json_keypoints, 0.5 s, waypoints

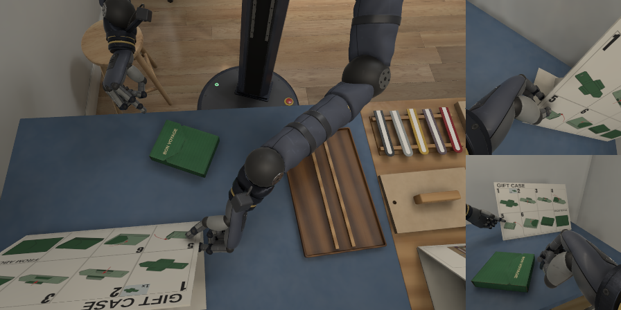R 468 -193 907, 38 55 -74, 92 -27 27, 0, tips 21 44 80, 18 48 125, 6 44 74, -10 40 66, -22 38 59. L 728 24 890, 37 -81 -44, -67 -57 47, 1, tips 15 -34 124, 17 -56 126, 6 -45 63, -10 -43 56, -22 -42 51. Base. Camera 751 107 1501, -35 -9 -93, -26 96 1
{"right": {"points": [422.5, -259.5, 996.3, 458.9, -190.3, 904.7, 477.4, -195.7, 910.1], "thumb": [20.8, 44.2, 80.1], "index": [17.7, 47.7, 124.5], "middle": [5.9, 43.7, 74.3], "ring": [-10.3, 40.4, 66.2], "little": [-22.5, 38.4, 59.3]}, "left": {"points": [682.7, 121.4, 943.5, 720.3, 17.6, 895.3, 734.8, 29.7, 885.1], "thumb": [15.4, -34.2, 124.2], "index": [16.9, -56.3, 125.8], "middle": [6.2, -45.0, 63.3], "ring": [-10.0, -43.0, 55.9], "little": [-22.0, -41.8, 50.7]}, "base": [0.0, 0.0, 0.000]}

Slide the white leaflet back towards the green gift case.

{"right": {"points": [422.7, -259.6, 996.2, 459.1, -190.5, 904.6, 477.6, -195.9, 910.0], "thumb": [20.8, 44.3, 79.9], "index": [17.2, 47.7, 124.4], "middle": [6.1, 43.9, 75.0], "ring": [-10.1, 40.3, 66.6], "little": [-22.0, 38.1, 59.7]}, "left": {"points": [682.6, 121.4, 943.4, 707.9, 7.3, 903.6, 746.9, 40.1, 876.3], "thumb": [15.4, -10.9, 124.0], "index": [15.2, -83.6, 124.8], "middle": [6.2, -44.0, 74.3], "ring": [-9.9, -41.4, 64.3], "little": [-21.6, -39.0, 58.2]}}
